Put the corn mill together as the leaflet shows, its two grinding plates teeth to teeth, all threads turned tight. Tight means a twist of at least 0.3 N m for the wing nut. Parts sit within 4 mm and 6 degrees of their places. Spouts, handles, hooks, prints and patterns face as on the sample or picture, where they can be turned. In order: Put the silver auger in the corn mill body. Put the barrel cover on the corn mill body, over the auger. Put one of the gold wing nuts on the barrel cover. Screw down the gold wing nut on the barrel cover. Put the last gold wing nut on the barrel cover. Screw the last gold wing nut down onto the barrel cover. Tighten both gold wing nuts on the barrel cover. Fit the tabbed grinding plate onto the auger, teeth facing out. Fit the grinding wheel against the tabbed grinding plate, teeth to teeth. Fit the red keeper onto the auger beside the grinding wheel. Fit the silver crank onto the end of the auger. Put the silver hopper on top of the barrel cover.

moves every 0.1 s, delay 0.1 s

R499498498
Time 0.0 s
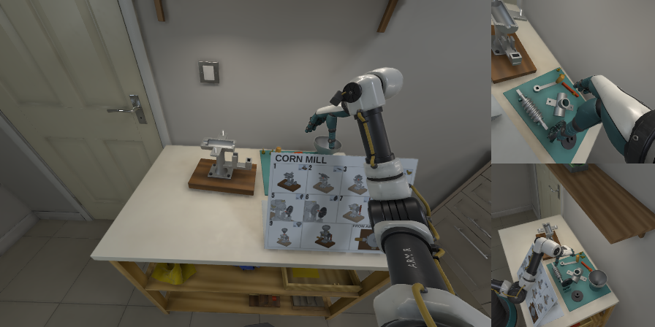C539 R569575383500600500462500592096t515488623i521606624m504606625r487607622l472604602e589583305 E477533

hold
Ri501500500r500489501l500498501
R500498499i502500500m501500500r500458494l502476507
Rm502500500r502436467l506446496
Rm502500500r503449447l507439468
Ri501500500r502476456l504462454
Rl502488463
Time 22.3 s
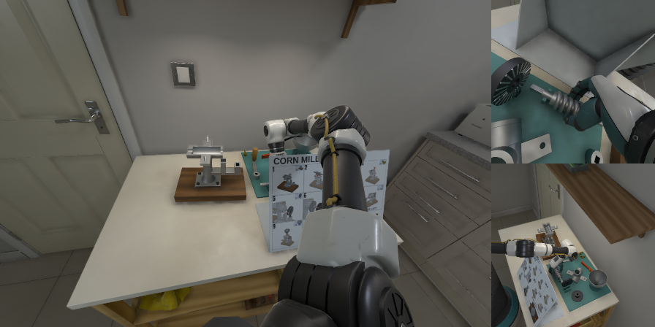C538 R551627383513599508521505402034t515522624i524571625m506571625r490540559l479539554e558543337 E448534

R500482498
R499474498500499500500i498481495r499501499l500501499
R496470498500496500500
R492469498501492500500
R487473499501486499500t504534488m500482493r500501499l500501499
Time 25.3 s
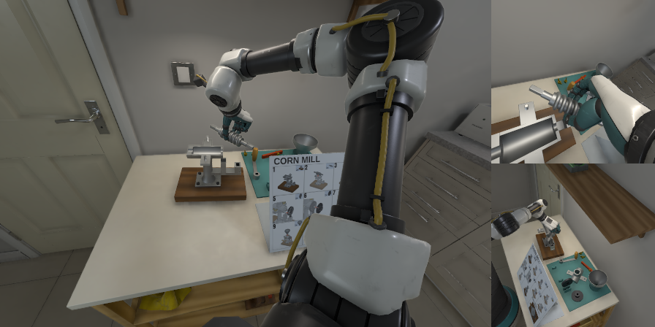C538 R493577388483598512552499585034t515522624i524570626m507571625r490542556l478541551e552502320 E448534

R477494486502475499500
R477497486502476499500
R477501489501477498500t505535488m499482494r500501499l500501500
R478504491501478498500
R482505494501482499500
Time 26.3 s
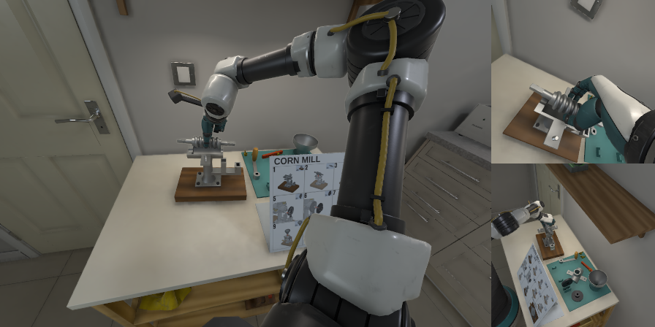C538 R475580381484599503490495599034t516521624i524570626m507570626r490543556l478542551e551503321 E448534

hold
hold
R500496499
hold
R500496499
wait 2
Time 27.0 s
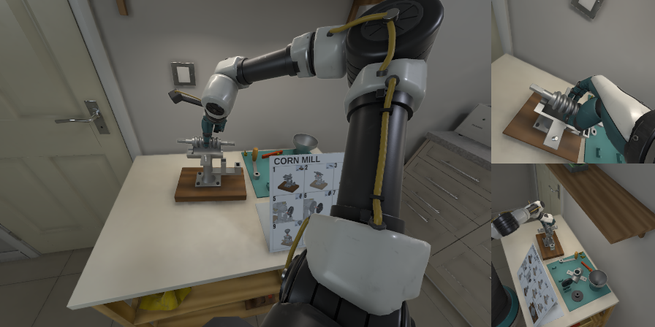C538 R475581381484599503490495599034t516521624i524570626m507570626r490543556l478542551e551503321 E448534

hold
R500497498501500499500
R500498498501500498500
R499500498501500498500
R499501498501500497500
R499501498
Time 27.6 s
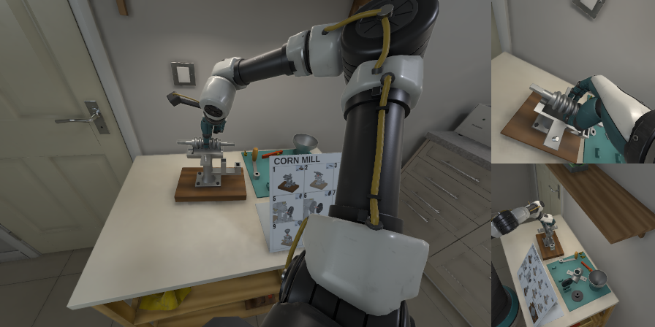C538 R474582381487599504490494599034t516521624i524570626m507570626r490543556l478542551e548501321 E448534

R500501498
R501501498
R501502498
R500502498
R500501498
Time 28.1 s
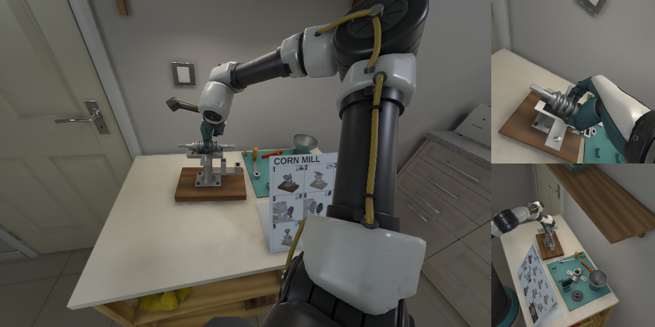C538 R474585381488599504490494599034t516521624i524570626m507570626r490543556l478542551e546502322 E448534

R500501498
R500501498t503535487
R500501498
R500501498
R500502498
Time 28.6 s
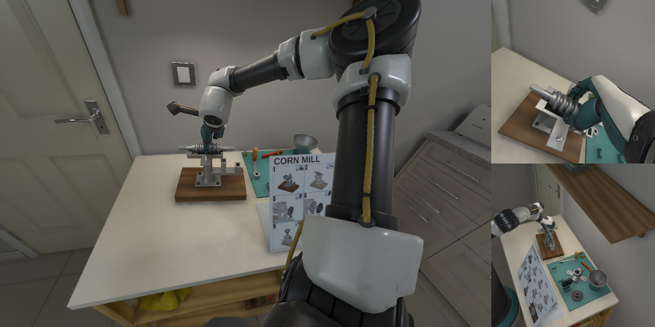C538 R474587381487599504490494599034t516522624i524570626m507570626r490543556l478542551e545502322 E448534

R500496498
hold
hold
hold
hold
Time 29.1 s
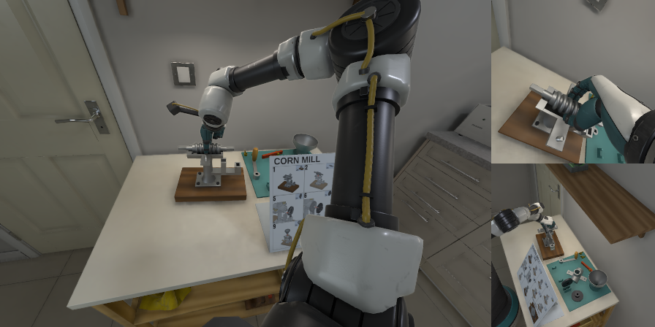C538 R474587381488599504490495599034t516522624i524570626m507571626r490543556l478542551e545502322 E448534

hold
R500498498t501523494i498488497m499488496
Rt500506499i500497499m500497499
Rt500498500i500502500m500501500
Rt500496500i500504500m500504500
Rt500493500i500509500m500508500r500500501l500500501
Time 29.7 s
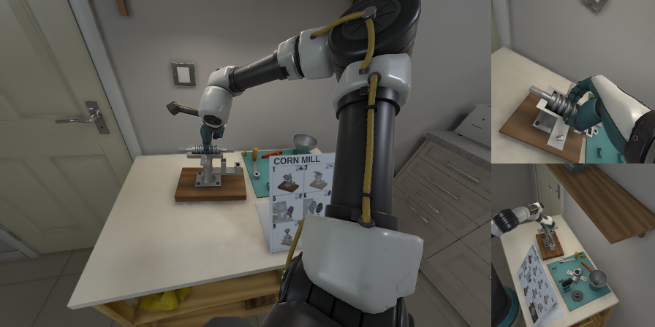C538 R474587381488599504490494599036t515520624i524571626m506571626r490543556l478542551e545502323 E448534

Rt500488500i500511500m500512500r500498504l501498503
Rt500492500m500509500r500497505l501497504
Rt500493500m500505500r500498506l500499503
Rl500500502
Rl500500502
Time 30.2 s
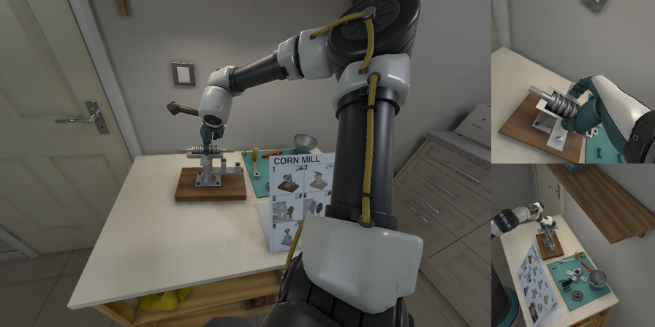C538 R474587381488599504490494599057t515510624i524582626m506583626r490540562l478540555e545502322 E448534

R500498499t499499500r500500502
R500495499m500500499r500500502l500500502
R501489498t499500500r500500502
R501482498t500502500r500500502l501500502
R501478499
R503476502500503501500
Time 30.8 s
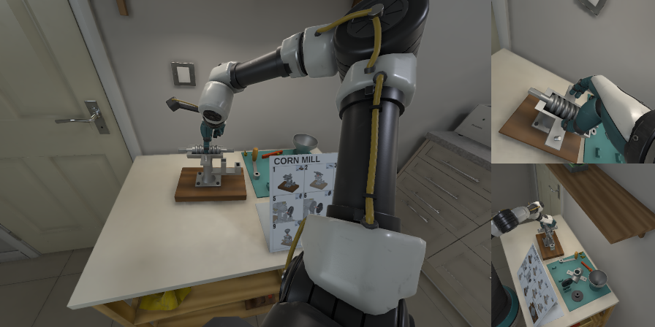C538 R475581381488599504490494599057t515511624i524582626m506582625r490540566l479540558e548501321 E448534

R507478506501506501500l500499501
R511483511501510502500
R515489516501513502500
R518494519501515503500
R519497519502516503500
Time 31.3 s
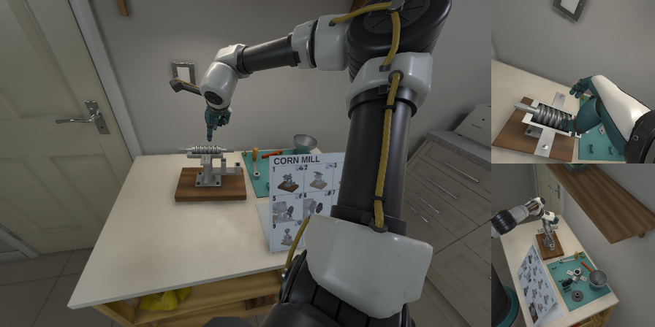C538 R480574388486599508507493600056t515511624i524582626m506582625r490540566l478539559e550502320 E448534

R520499518502516503500
R520500517502516503500
R520501517502517503500
R520503516503517503500
R520506514503517502500
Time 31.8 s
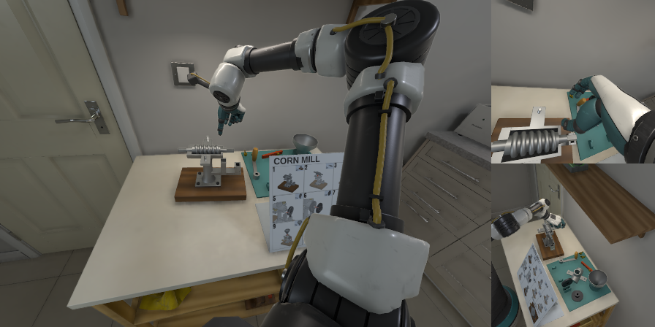C538 R491575399483597516537492592056t515511624i524582626m506582625r490540566l478539559e551505323 E448534

R521508513502516502500
R521510512502516503500
R521512510503516503500
R521513509503516502500
R521513509502516502500
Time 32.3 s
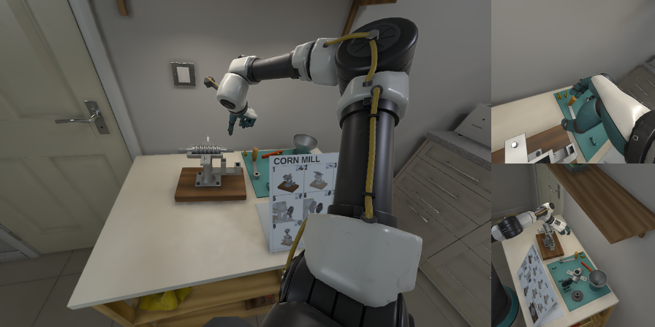C538 R502581406484595525564491577056t515511624i524582626m506582625r490540566l478539559e551510326 E448534

R522514508502516503500
R521514507503516503500
R519513506503514502500
R516510504502512502500
R511506502501509502500
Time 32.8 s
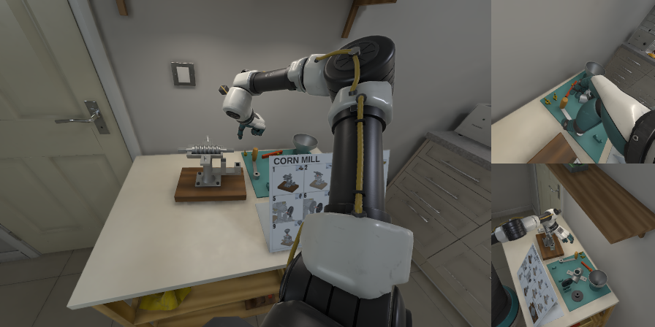C538 R514590411488593534584492554056t515511624i524582626m506582625r490540566l478539559e550515330 E448534

R507503501501505501500
hold
hold
hold
B500500498
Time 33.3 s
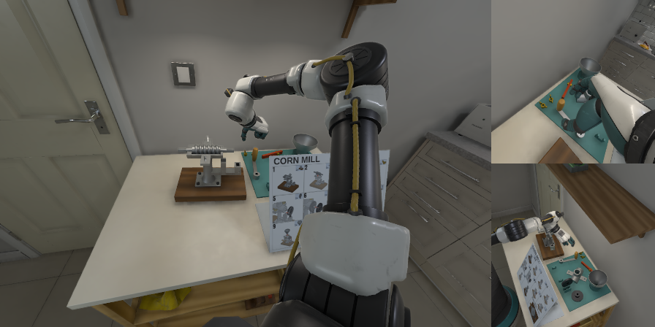C538 R516591412488593535586492550056t515511624i524582626m506582625r490540566l478539559e550516330 E448534

B498500487
B496500472
B496500465
B497500472
hold
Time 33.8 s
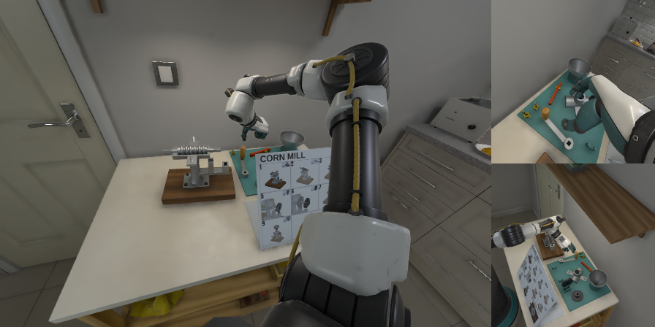C538 R516591412488593535586492550056t515511624i524582626m506582625r490540566l478539559e549516331 E448534

hold
hold
hold
hold
hold
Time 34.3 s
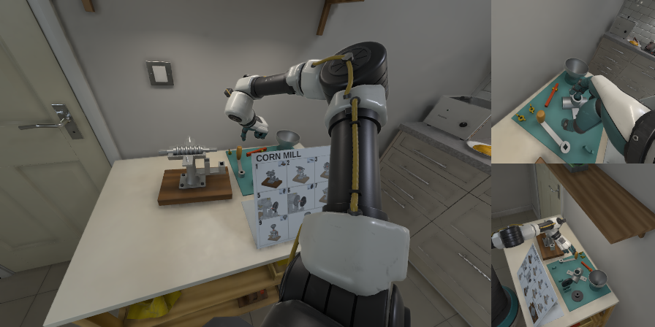C538 R516591412489593535586492550056t515511624i524582626m506582625r490540566l478539559e550516330 E448534

R504500499501502501500t500492500i500508500m500508500
R508504501501505501500t500480500i500520500m500520500
R515510503502510502500i500518500
R521514504503515502500
R527519505504519503500
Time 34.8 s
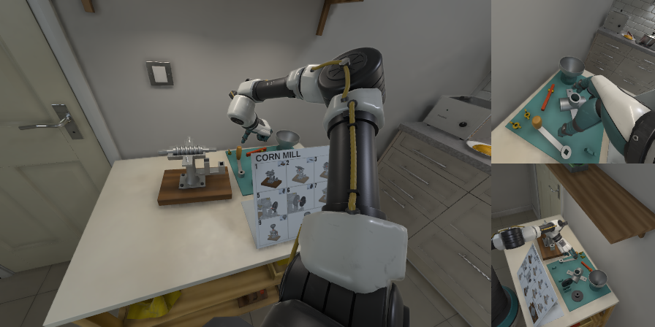C538 R522596414491592539593493537095t515492624i524602626m506602625r490540566l478539559e550519332 E448534

R532523505505522504500
R534523504505522505500
R532521504505521504500
R527517502505517503500
R519511501504512502500
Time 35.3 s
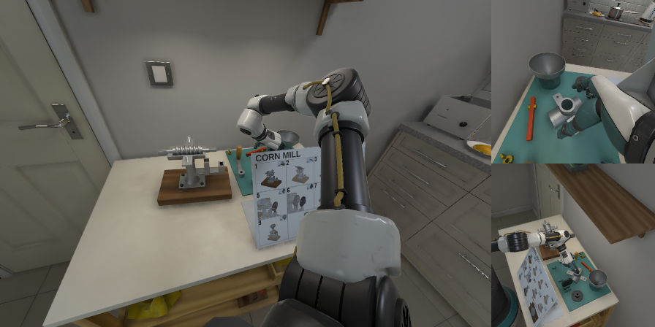C538 R539608417501587549600499500096t515491624i524602626m506602625r490540566l478539559e549527336 E448534

R511505499502508501500
R505501498
R502499498500501500500
hold
hold
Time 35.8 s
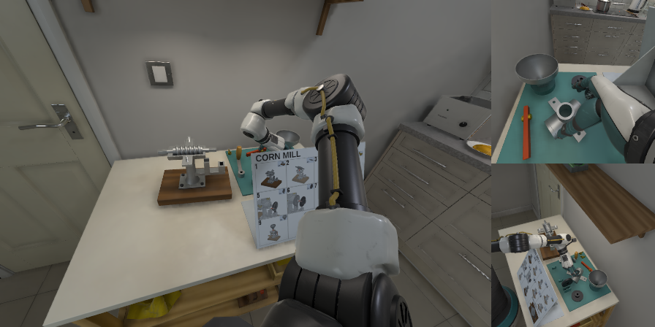C538 R542610418504587550600500492096t515491624i524602626m506602625r490540566l478539559e548529337 E448534

hold
R500501499t500506500i500497500m500494500
R501505500
R501510501t500505500i500497499m500494500
R501514502500501500500t500505500i500497499m500494500
R501515502t500506500i500496500m500494500
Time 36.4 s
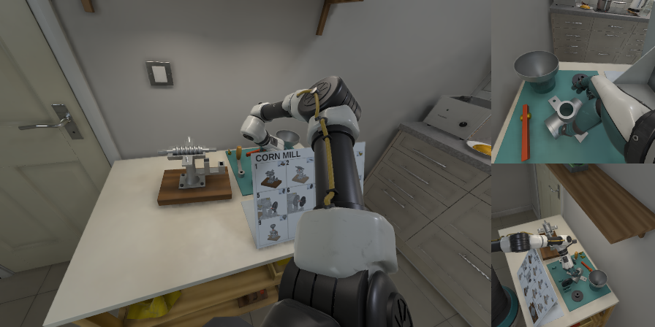C538 R542615419504587550600500491083t515498624i524597625m506595625r490540566l478539559e545531338 E448534

R500514502i500494500m500494500
R500511501t500505500i500494500m500495500
R501509501t500505500i500495500m500495500
R501505501t500505500i500494500m500495500
R500503499t500505500i500494500m500495500
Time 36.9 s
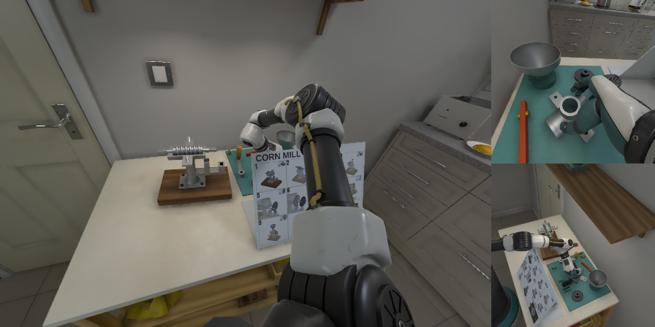C538 R543622420505587550600500491066t515506624i524589625m506586625r490540566l478539559e540534340 E448534

Rt500505500i500495500m500495500
Rt500505500i500495500m500495500
Rt500504500i500495500m500495500
Rt500504500i500495500m500495500
Rt500504500i500495500m500495500
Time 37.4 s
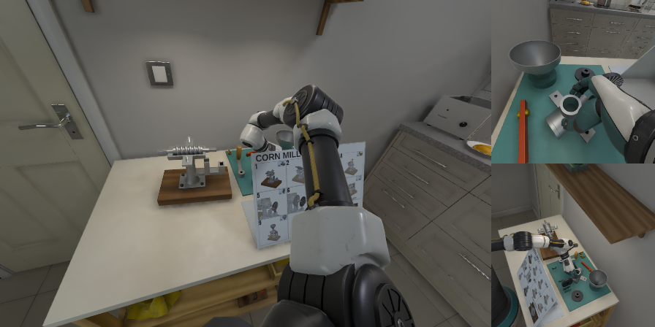C538 R542623420505587550600500491052t515513624i524580625m506579625r490540566l478539559e540535340 E448534

Rt500504500i500495500m500495500
Rt500504500i500495500m500496500
Rt500504500i500495500m500501500
Rt500499500i500501500
Rt501512498i499495499m500494498r500500499l501500499
Rt502525494i499488497m500487496r500500497l501500497
Rt503535490i498482496m499482495
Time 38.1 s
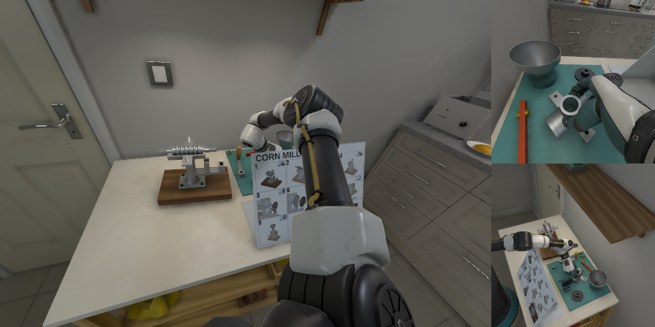C538 R542623420505587550600500491042t515518624i523576625m506575625r490540565l479539559e540535340 E448534

Rr500500497l501500497
Rt503534489i498481496m499482495r500500497l501501497
hold
Rr500500497l500500498
Rr500500497l500500498
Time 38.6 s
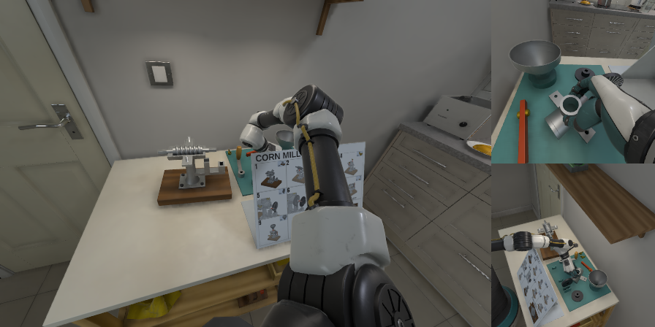C538 R542623420505587550600500491040t515519624i523575625m505574625r490540560l479540554e540535340 E448534

hold
hold
R500494499r500501498l500501499
R500490499
R501482498
R500474497r499501499l500501499
